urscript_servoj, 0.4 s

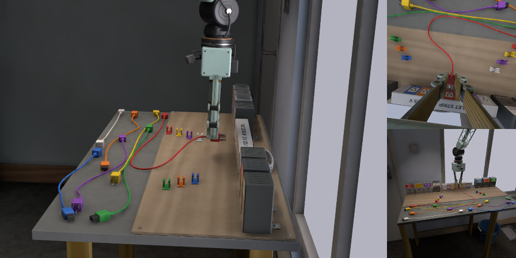R joints -30 54 92 -1 35 30, 764 414 892, -1 -2 -100, 0 100 -2, 21. Torso joints 222. Base. Camera 776 -1160 1330, -4 96 -27, 100 5 3
servoj([-0.5179, 0.9409, 1.6133, -0.0179, 0.6077, 0.5287])
rq_move(225)
set_torso([0.222])
set_base([0.000, 0.000, 0.0000])

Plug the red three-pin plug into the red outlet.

servoj([-0.5057, 0.9692, 1.5852, -0.0078, 0.5874, 0.5027])
rq_move(255)
